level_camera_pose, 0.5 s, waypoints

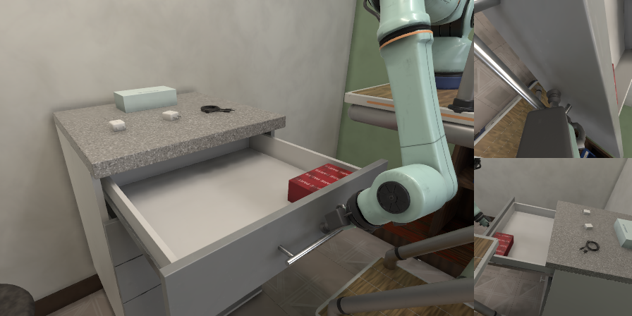R 176 372 491, -41 73 54, -23 -66 72, 40. Camera 393, -1 40 92, 100 1 0
R544593373459573554477434572040

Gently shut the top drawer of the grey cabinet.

R533593387458572555478433571040
